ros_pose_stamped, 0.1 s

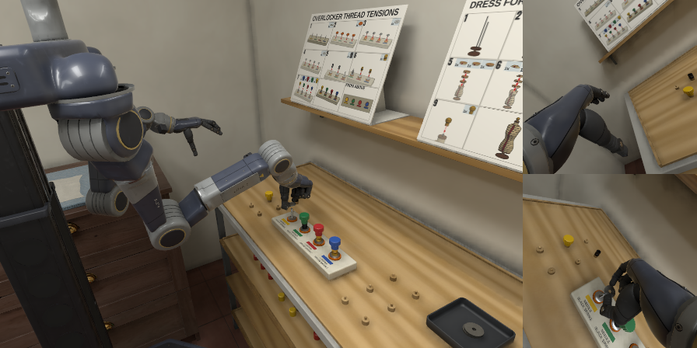R 523 -38 82, -2 8 -100, 87 50 2, 10, tips 18 29 107, 18 63 109, 7 45 62, -10 42 56, -22 42 51. L 399 352 201, 50 0 -87, -87 0 -50, 96, tips 15 12 123, 21 -106 124, 4 -106 125, -13 -107 122, -28 -104 102. Base. Camera 93 -819 589, 36 84 -41, 90 -43 -8
right_pose: {position: {x: 0.5226, y: -0.0377, z: 0.0817}, orientation: {x: -0.500, y: -0.865, z: -0.030, w: 0.029}}
right_gripper: {position: 0.0103}
right_thumb: {thumb_x: 0.0179, thumb_y: 0.0288, thumb_z: 0.1071}
right_index: {index_x: 0.0175, index_y: 0.0631, index_z: 0.1086}
right_middle: {middle_x: 0.0065, middle_y: 0.0451, middle_z: 0.0625}
right_ring: {ring_x: -0.0103, ring_y: 0.0421, ring_z: 0.0560}
right_little: {little_x: -0.0218, little_y: 0.0419, little_z: 0.0510}
left_pose: {position: {x: 0.3989, y: 0.3515, z: 0.2011}, orientation: {x: -0.682, y: 0.684, z: -0.184, w: 0.181}}
left_gripper: {position: 0.0960}
left_thumb: {thumb_x: 0.0150, thumb_y: 0.0120, thumb_z: 0.1231}
left_index: {index_x: 0.0211, index_y: -0.1057, index_z: 0.1242}
left_middle: {middle_x: 0.0040, middle_y: -0.1062, middle_z: 0.1253}
left_ring: {ring_x: -0.0125, ring_y: -0.1069, ring_z: 0.1216}
left_little: {little_x: -0.0282, little_y: -0.1044, little_z: 0.1022}
base: {forward: 0.0000, left: 0.0000, turn_left: 0.000}

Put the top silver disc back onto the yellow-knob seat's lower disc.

right_pose: {position: {x: 0.5225, y: -0.0374, z: 0.0771}, orientation: {x: -0.500, y: -0.865, z: -0.030, w: 0.029}}
right_gripper: {position: 0.0000}
right_thumb: {thumb_x: 0.0183, thumb_y: 0.0375, thumb_z: 0.1024}
right_index: {index_x: 0.0200, index_y: 0.0521, index_z: 0.1032}
right_middle: {middle_x: 0.0066, middle_y: 0.0451, middle_z: 0.0624}
right_ring: {ring_x: -0.0105, ring_y: 0.0423, ring_z: 0.0556}
right_little: {little_x: -0.0214, little_y: 0.0420, little_z: 0.0511}
left_pose: {position: {x: 0.3988, y: 0.3515, z: 0.2011}, orientation: {x: -0.682, y: 0.684, z: -0.184, w: 0.181}}
